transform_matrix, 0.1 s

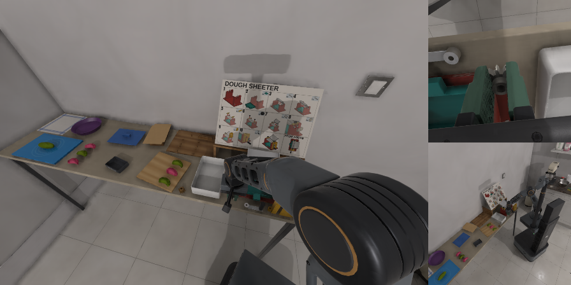R 308 319 75, 0 0 -100, -41 91 0, 17. Base. Head 33 44. Camera 9 212 669, 60 39 -69, 55 -84 0
matrix: -0.914 -0.405 -0.004 0.308 -0.405 0.914 0.001 0.319 0.003 0.003 -1.000 0.075; gripper: 0.017
base: 0.000 0.000 0.000
head: 0.580 0.766

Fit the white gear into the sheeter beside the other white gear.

matrix: -0.928 -0.373 -0.004 0.312 -0.373 0.928 0.001 0.295 0.004 0.003 -1.000 0.122; gripper: 0.000
